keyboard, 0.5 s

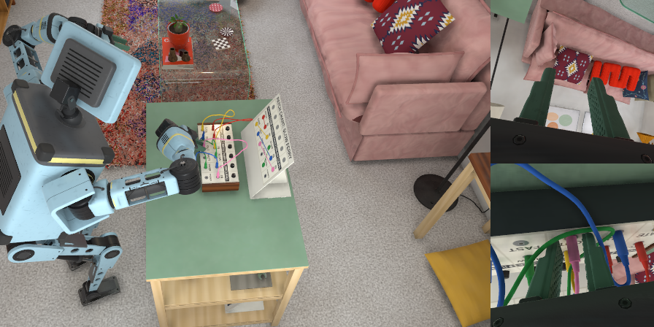R -56 1532 1198, 62 74 26, -38 -1 93, 22. L -388 1283 1511, 74 58 33, -41 0 91, 34. Base. Camera 2350, 7 81 59, 100 -8 0

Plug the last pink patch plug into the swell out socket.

R> a22 r33 s9
